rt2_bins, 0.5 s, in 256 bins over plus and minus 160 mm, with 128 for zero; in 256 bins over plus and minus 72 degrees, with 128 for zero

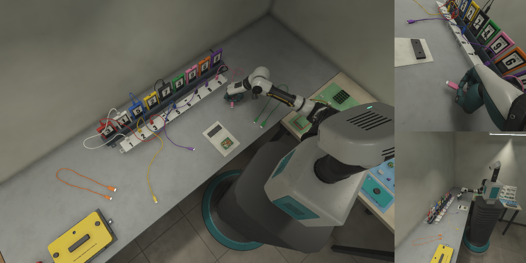R 399 -309 32, -6 12 -99, 89 46 0, 0, tips 17 38 106, 19 52 108, 7 45 62, -10 41 56, -22 41 51. Base. Camera 180 305 1143, 22 -31 -93, -80 -60 1

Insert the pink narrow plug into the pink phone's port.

0 139 125 141 124 120 133 255 128 128 128 128 128 128 128 128 128 128 129 128 128 128 128 128 128 128
